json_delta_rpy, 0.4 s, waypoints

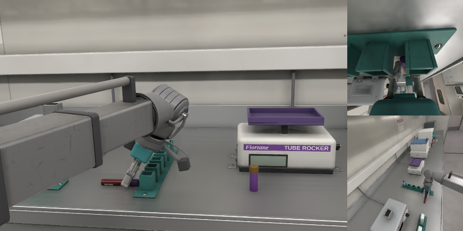R 672 388 916, -35 35 -87, -71 -70 0, 15. Camera 311 -313 1237, 56 80 -22, 81 -58 -4

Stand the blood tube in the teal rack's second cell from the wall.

{"arm": {"position": {"x": -0.1, "y": -0.1, "z": -0.1}, "rotation": {"roll": -0.1, "pitch": -0.1, "yaw": 0.0}, "grip": 0.16}}
